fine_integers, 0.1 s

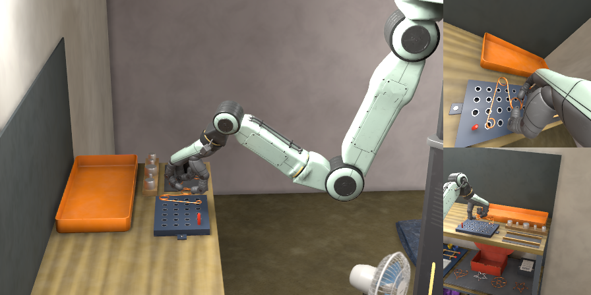R 514 342 73, -3 -1 -100, 96 26 -3, 13, tips 23 34 129, 23 79 130, 8 53 77, -13 50 69. Base. Camera -828 1515 915, 67 -65 -37, -70 -72 0
51389,34185,7290,-18999,-24854,412,1325,2252,3362,12864,2314,7898,13027,789,5296,7708,-1347,5032,6881,0,0,0

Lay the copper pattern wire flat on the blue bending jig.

50017,35523,6678,-18929,-24829,424,0,2261,3752,12731,2350,7517,12878,788,5298,7698,-1345,5036,6872,-1,0,-3
